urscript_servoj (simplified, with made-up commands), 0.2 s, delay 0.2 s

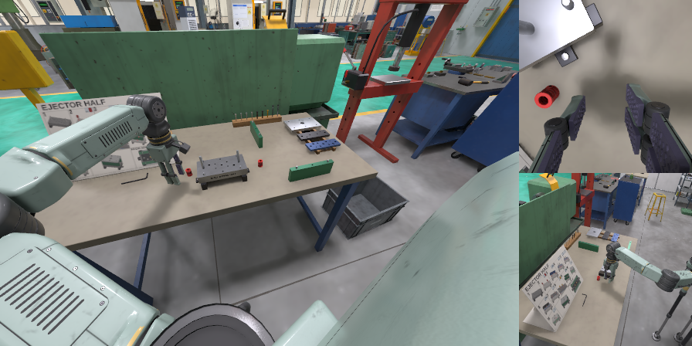R joints -39 109 90 87 71 91 86, 777 -64 71, 0 0 -100, -71 71 0, 42. Torso joints 618. Base. Camera 224 -48 504, 61 -42 -67, -57 -82 0
servoj([-0.6721, 1.8985, 1.5764, 1.5213, 1.2405, 1.5816, 1.5052])
rq_move(166)
set_torso([0.618])
set_base([0.000, 0.000, 0.0000])

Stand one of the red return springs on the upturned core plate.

servoj([-0.5685, 1.8862, 1.6012, 1.3908, 1.2523, 1.5977, 1.5337])
